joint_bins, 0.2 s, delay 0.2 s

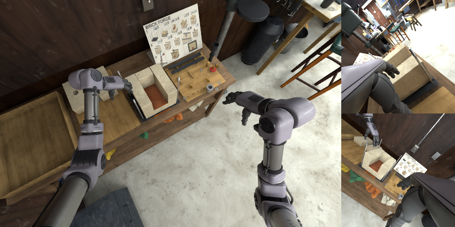R joints 9 20 132 37 -100 -7, 450 -269 361, 0 1 -100, 86 50 0, 96, tips 15 -12 123, 26 104 125, 5 107 125, -16 106 122, -40 102 103. L joints 32 9 76 39 -88 -58, 600 260 240, 2 3 -100, -50 86 2, 89, tips 15 4 125, 25 -100 126, 5 -100 126, -15 -99 122, -38 -96 106. Torso joints 786. Base. Head 0 68. Camera 216 0 934, 37 0 -93, 0 -100 0

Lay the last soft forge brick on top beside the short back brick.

128 128 128 128 128 128 254 128 128 128 128 128 128 128 128 128 128 128 128 128 128 128 118 136 118 135 144 115 255 128 134 125 128 123 124 128 123 124 128 124 125 127 124 125 128 128 128 128 128 128
